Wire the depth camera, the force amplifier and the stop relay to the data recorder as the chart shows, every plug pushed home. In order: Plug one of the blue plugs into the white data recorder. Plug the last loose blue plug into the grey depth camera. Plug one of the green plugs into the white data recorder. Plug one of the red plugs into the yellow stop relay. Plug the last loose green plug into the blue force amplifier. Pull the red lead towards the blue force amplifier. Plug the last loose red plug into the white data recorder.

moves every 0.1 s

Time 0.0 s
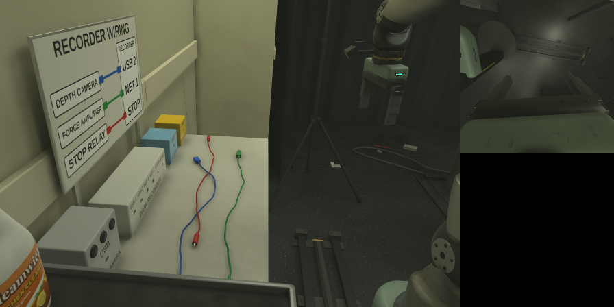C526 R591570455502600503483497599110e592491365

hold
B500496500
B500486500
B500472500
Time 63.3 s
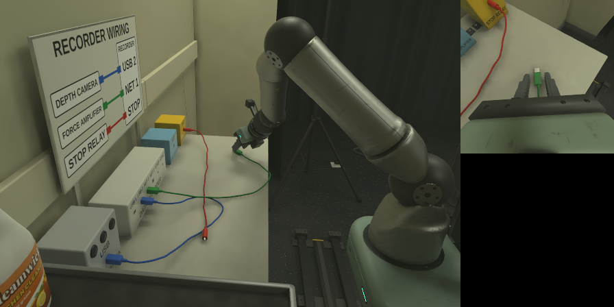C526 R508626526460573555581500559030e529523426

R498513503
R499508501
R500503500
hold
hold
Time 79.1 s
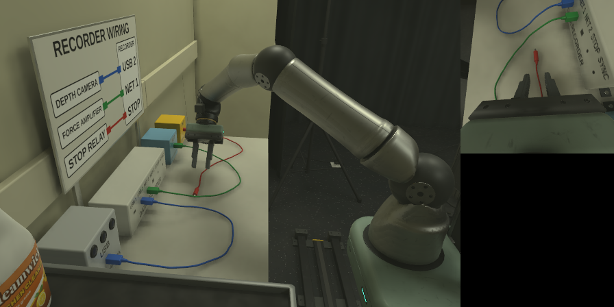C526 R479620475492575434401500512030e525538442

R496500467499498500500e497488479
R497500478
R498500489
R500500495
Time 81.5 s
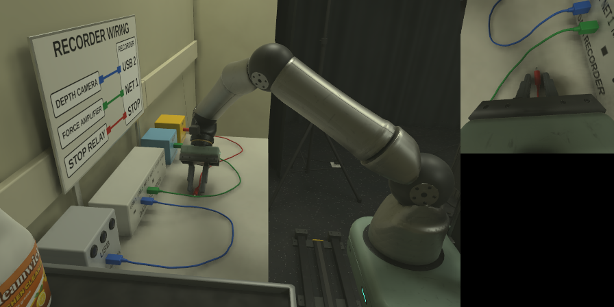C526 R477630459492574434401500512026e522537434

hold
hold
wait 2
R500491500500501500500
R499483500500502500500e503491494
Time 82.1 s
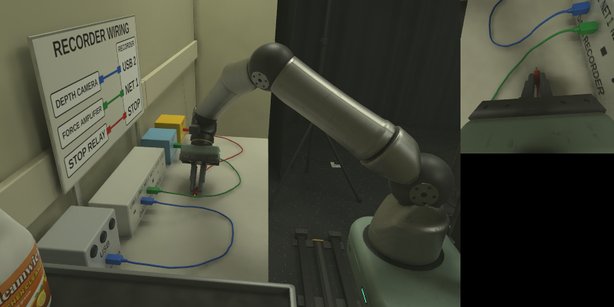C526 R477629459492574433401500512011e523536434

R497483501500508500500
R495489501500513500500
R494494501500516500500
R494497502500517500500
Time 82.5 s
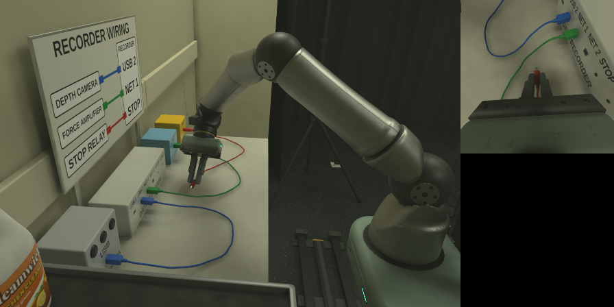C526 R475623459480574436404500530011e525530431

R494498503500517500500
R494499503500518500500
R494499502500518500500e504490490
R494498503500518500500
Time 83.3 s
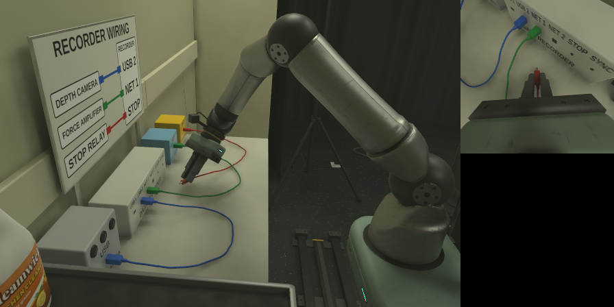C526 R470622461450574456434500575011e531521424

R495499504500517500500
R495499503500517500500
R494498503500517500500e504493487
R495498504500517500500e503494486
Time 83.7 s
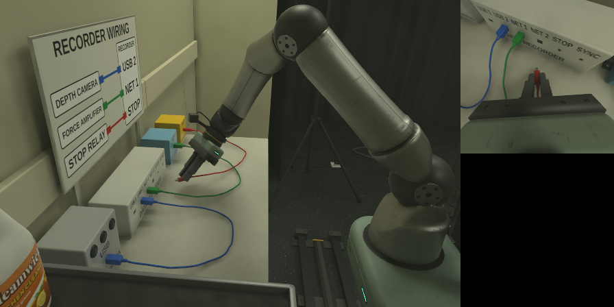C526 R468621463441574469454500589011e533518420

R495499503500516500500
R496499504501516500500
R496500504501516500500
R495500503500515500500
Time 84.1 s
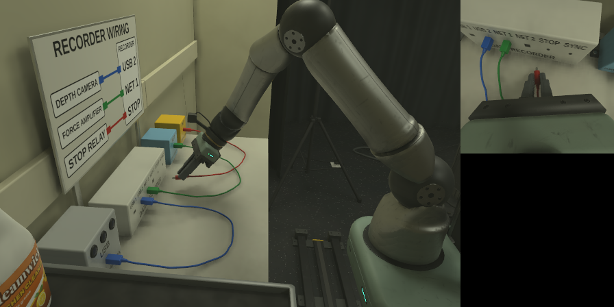C526 R465621465434574487481500598011e535515415

R495499503500514500500
R495500503500513500500
R495501503500512500500
R495501502500511500500
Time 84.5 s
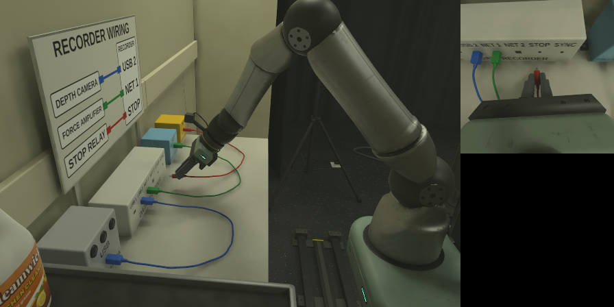C526 R463621466433574499499500600011e536514411

R496501501500508500500
R497501501500504500500
R498501501500502500500
hold
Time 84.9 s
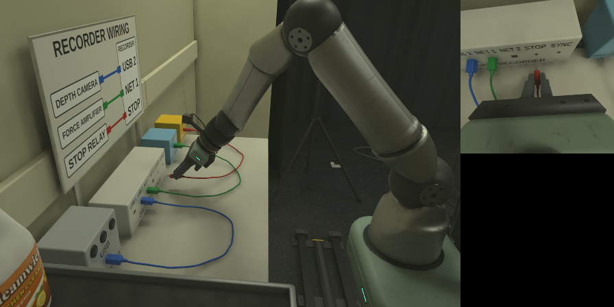C526 R462622467433574506509500600011e535514409

hold
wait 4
R498498501
R495496502
R492495502500500501500
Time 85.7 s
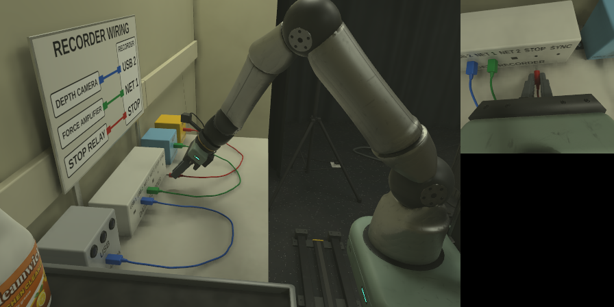C526 R461621467433574506509500600011e535514409

R491496502
R491497502
R492499501
R493499501
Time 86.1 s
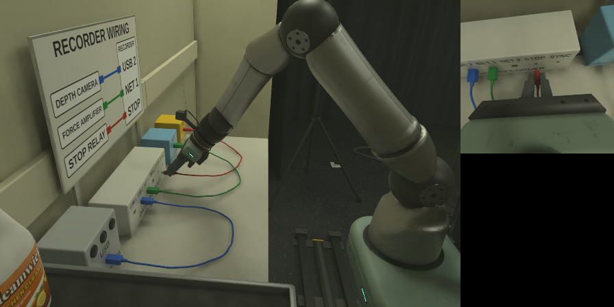C526 R457619468433574506509500600011e534515410

R494500501
R494500501
R493500500
R493500501
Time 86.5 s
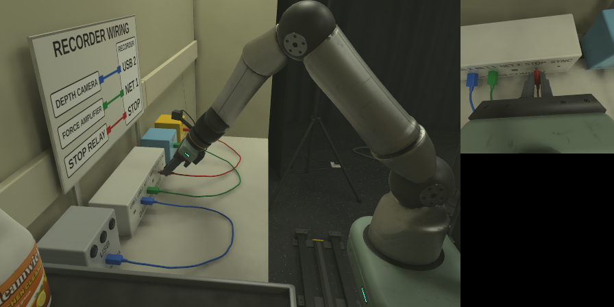C526 R454619468433574506509500600012e533516410

R491500501
R490500501
R489500501
R492500501
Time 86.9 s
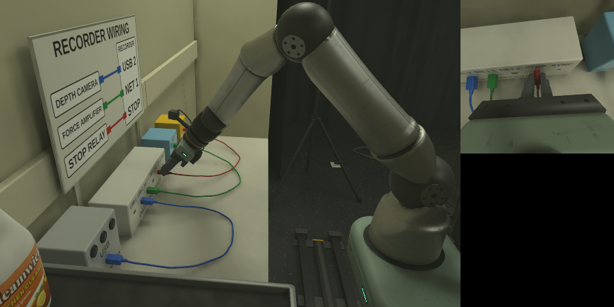C526 R453619468434575506509501600012e532517410

hold
R492500501501501502500
hold
hold
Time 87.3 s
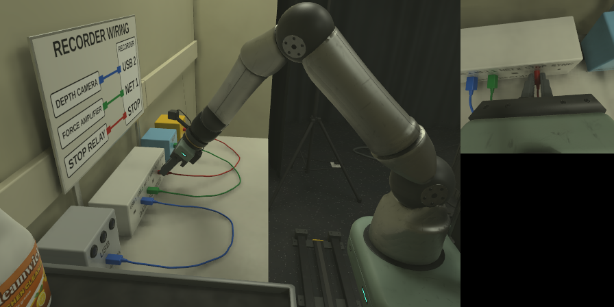C526 R453619468434575506510500600012e532516410

R497500501
R501500500
R502500500
hold
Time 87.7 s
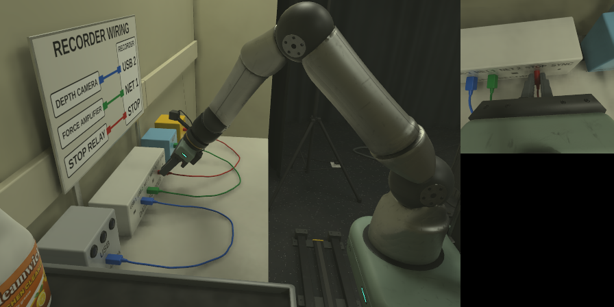C526 R453619468433574507510500600012e533516409

hold
R502500500500500500519
hold
hold
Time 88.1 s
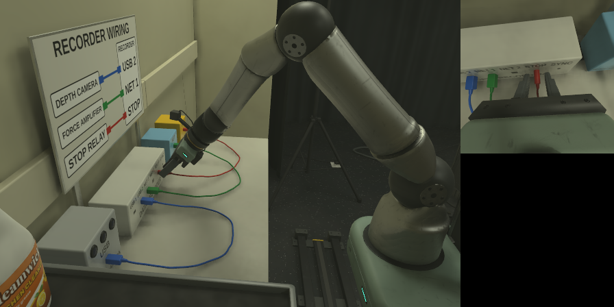C526 R453619468433573507510500599031e533516410

R500500500
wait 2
R507493499
R515485498
R524477498
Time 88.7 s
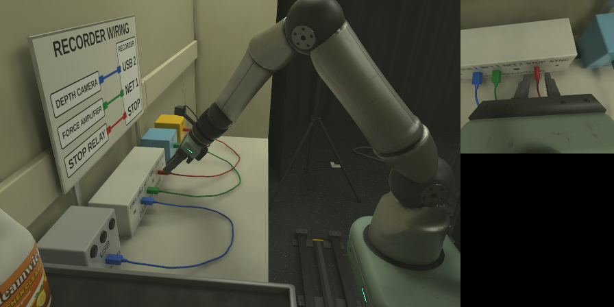C526 R458615467433573507510500599031e536513409

R532473497
R537471495500500501500
R537474495
R530481497
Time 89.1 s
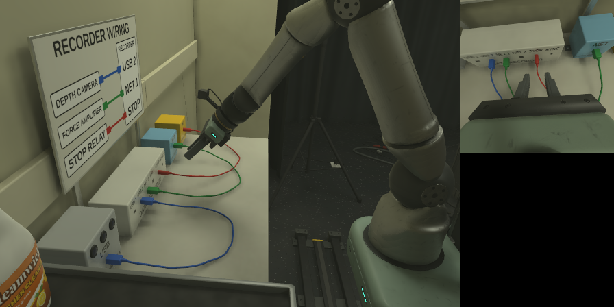C526 R474603466432573507510500599031e553501408

R520488498
R509495499500499500500
hold
R500500500
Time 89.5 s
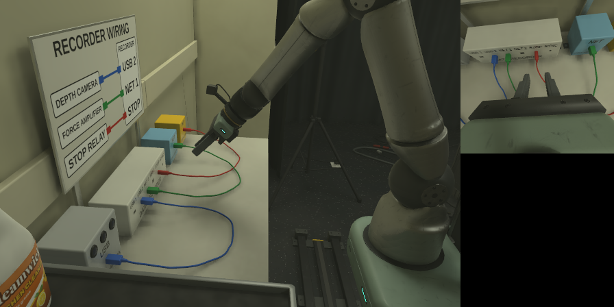C526 R477601466432573507509500600031e559498408

hold
hold
hold
hold
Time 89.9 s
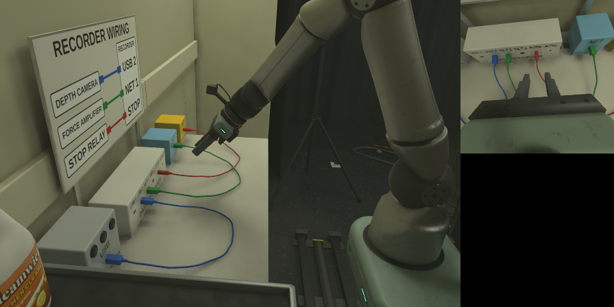C526 R477601466432573507509500600031e559498408

hold
hold
hold
hold
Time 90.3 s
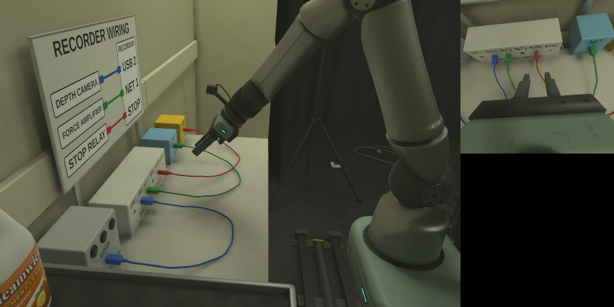C526 R477601466432573507509500600031e559498408

done
